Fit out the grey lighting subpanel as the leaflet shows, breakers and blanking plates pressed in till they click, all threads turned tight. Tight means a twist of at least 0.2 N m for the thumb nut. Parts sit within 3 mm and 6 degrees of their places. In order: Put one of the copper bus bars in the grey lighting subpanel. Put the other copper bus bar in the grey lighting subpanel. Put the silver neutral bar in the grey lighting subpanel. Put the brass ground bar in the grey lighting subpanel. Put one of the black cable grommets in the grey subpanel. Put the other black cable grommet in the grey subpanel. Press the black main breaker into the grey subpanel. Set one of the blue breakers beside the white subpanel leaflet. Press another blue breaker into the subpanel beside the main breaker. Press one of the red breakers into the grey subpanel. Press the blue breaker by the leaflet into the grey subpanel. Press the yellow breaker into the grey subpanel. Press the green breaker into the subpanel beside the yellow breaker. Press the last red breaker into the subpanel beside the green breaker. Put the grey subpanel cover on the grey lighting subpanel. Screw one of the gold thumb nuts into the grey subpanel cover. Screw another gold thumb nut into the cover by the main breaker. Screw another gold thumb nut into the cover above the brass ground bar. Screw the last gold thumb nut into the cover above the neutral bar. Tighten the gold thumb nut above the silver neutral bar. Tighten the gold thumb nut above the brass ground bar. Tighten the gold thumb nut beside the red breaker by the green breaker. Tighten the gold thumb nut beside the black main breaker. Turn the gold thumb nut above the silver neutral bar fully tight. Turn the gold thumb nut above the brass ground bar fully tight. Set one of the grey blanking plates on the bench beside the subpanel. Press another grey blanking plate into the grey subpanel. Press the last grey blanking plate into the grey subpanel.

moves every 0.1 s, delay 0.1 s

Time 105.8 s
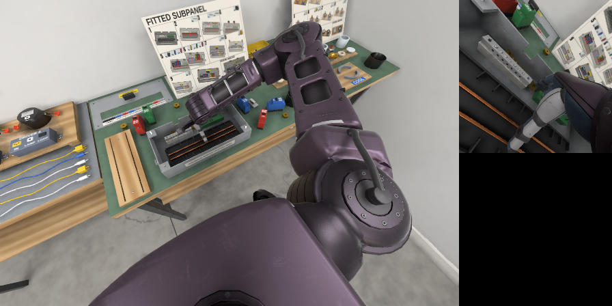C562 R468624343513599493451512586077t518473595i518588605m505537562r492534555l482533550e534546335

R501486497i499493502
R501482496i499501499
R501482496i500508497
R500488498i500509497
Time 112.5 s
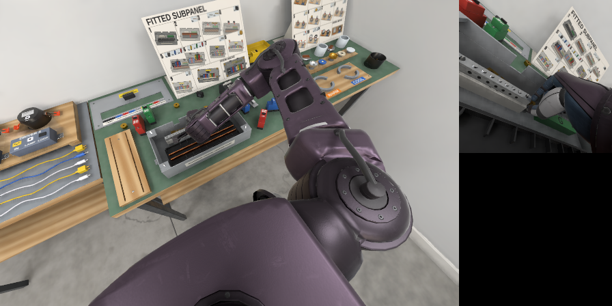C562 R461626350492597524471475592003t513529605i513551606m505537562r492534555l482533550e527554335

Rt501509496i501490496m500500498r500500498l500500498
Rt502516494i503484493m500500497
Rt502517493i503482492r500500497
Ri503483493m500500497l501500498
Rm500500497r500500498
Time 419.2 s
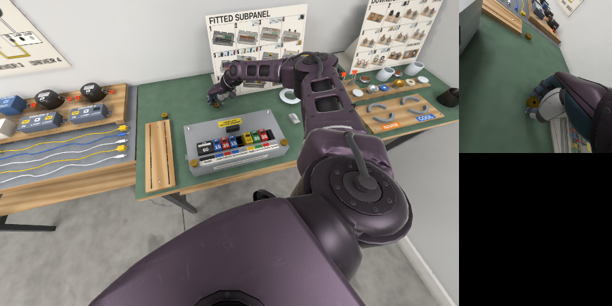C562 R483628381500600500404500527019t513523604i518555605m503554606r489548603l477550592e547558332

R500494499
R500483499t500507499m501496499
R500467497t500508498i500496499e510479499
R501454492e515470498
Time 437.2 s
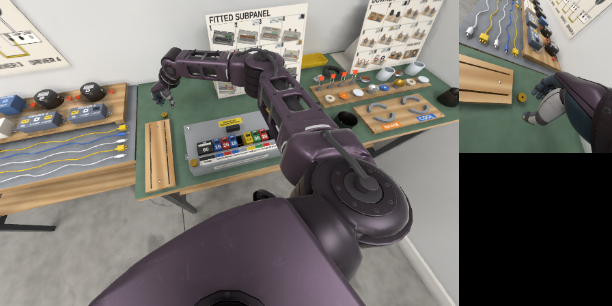C562 R430613365501600500404501529036t513515604i518564605m503563605r490564602l477565592e510560331

R491517501
R499511500
R501505499
hold
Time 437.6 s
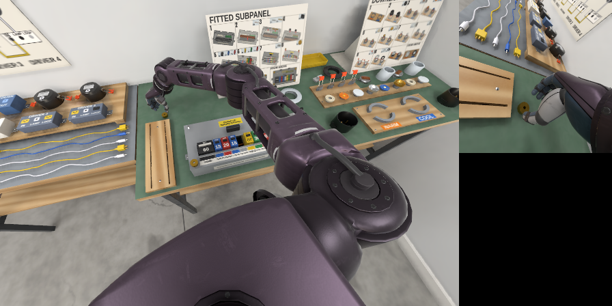C562 R426619366500600500404500528036t513515604i518564605m503563605r490564602l477565592e506564330

hold
R500499500
hold
hold
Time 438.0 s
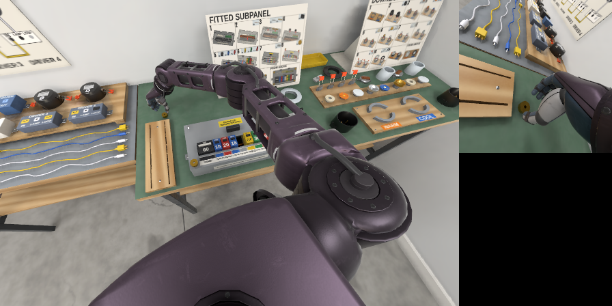C562 R426619366500600500404500528036t513515604i518564605m503563605r490564602l477565592e506564330

hold
hold
hold
R501499498
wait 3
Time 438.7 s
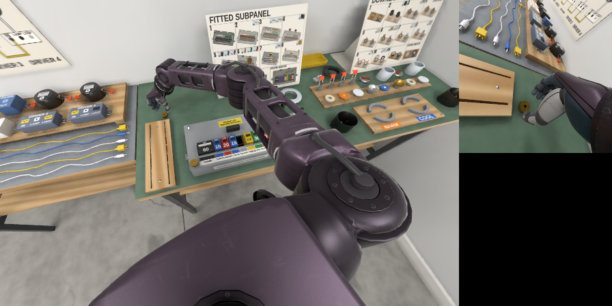C562 R426619366500600500404500528036t513515604i518564605m503563605r490564602l477565592e507564330

R499509498
R499519498
R500521499
R500516499
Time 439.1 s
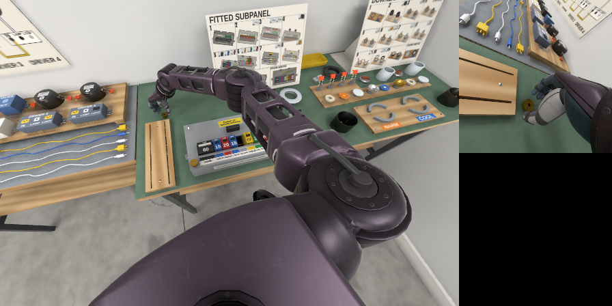C562 R426625366500600500404500528036t513515604i518564605m503563605r490564602l477565592e505567329

R500508499
R499503498
hold
hold
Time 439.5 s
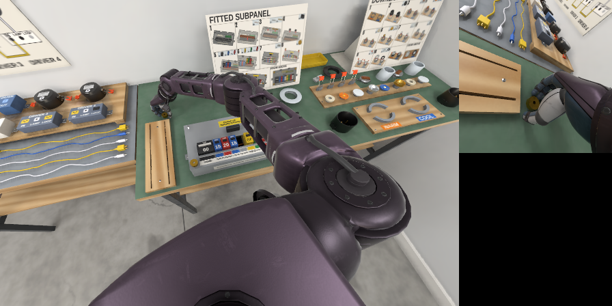C562 R426627366500600500404500528036t513515604i518564605m503563605r490564602l477565592e505568328

hold
Rt500512500i500488500m500488500r500488500l500489500
hold
Rt500512500i500488500m500488500r500488500l500490500
Rt500502499i500499499m501500499r500495499l500495499
Rt500507498i500497499m501501499
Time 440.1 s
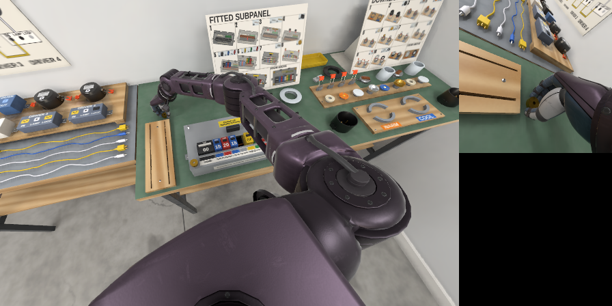C562 R426627366500600500404500528019t513522605i518555606m503553606r490552603l477554592e505568328

R500500499t501510497i499496498m501500499
hold
Ri499494498m500496499r500499500l500498500
R500493499e500493503
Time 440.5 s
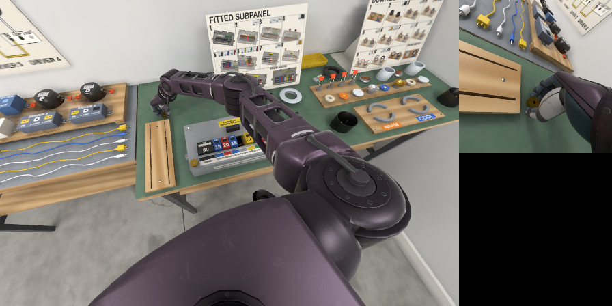C562 R426627366500600500404500528019t513524604i517556605m504555605r490550602l476552591e505568328

R500482499
R501467498t501509498
R502454496
R511452489500498500500
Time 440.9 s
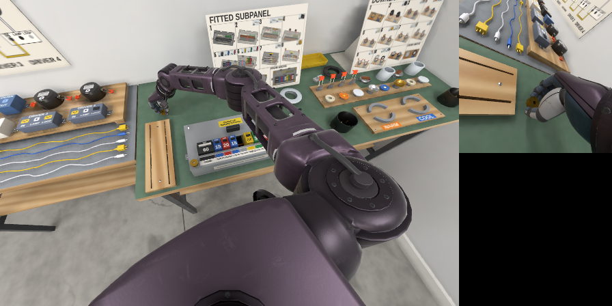C562 R426618366500600501404500528019t513524604i517555605m503555605r490550602l476551591e508561331

R525461476500496500500
R538476465499495499500e552480511
R546489459499494499500
R548498457499494499500
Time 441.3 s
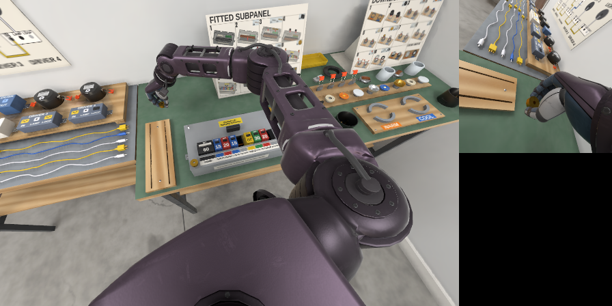C562 R437605356500600501403500523019t513524604i517555605m503555605r490550602l476551591e527553335

R548501456499493500500
R542501460499494500500
R534501468499495500500
R522501478499497499500
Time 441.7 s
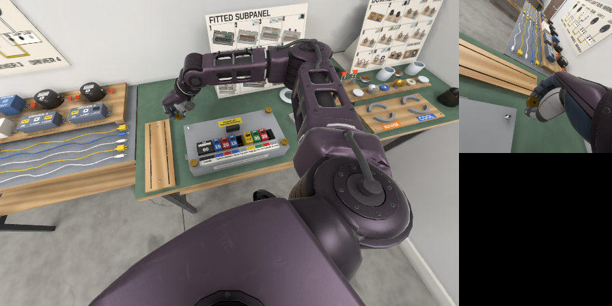C562 R455605340499600501401499515019t513524604i517555605m503555605r490550602l476551591e545553333

R510501489
hold
hold
hold
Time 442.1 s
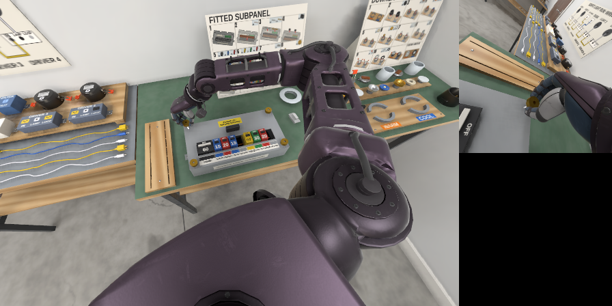C562 R459605337500600500401500513019t513524604i517555605m503555605r490550602l476551591e548554332

hold
hold
hold
R500503499
R500507500501500501500
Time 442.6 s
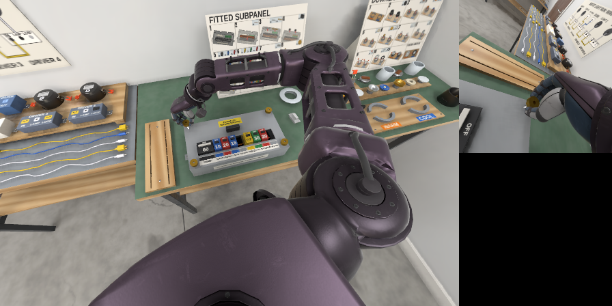C562 R459605337500600500401500513019t513524604i517555605m503555605r490550602l476551591e548554332

R500509500
R500508499
R500504499
hold
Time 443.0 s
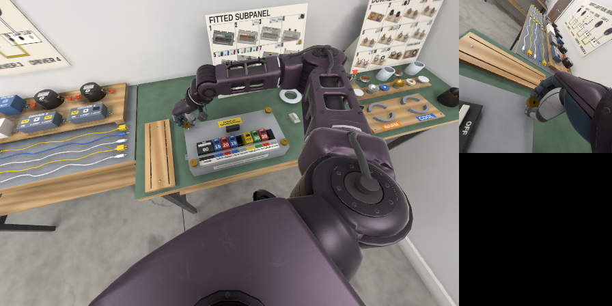C562 R459608337499600501401499513019t513524604i517555605m503555605r490550602l476551591e548555332

hold
hold
R500502499t501513496i500492498m500496499
R500504499t501515495i500490497m500495498
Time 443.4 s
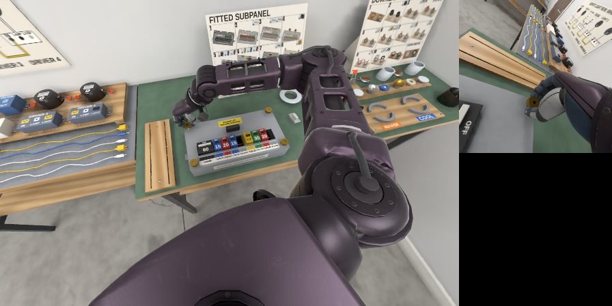C562 R459609337499600501401499513019t513524604i517555605m503555605r490550602l476551591e549556332

Rt501516495r500499500
R499502498500503499500
R499501498500520499500e499510499
R499501498500538499500
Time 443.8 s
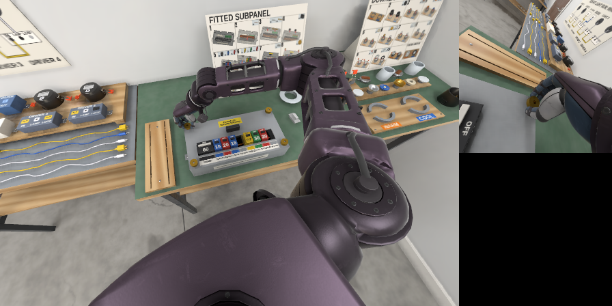C562 R459610337501600501403500523018t512525604i518555605m503555605r490549602l476551591e548557332

R499499498501535501500
R499499499501518501500
hold
R499499499t504514496m500494498
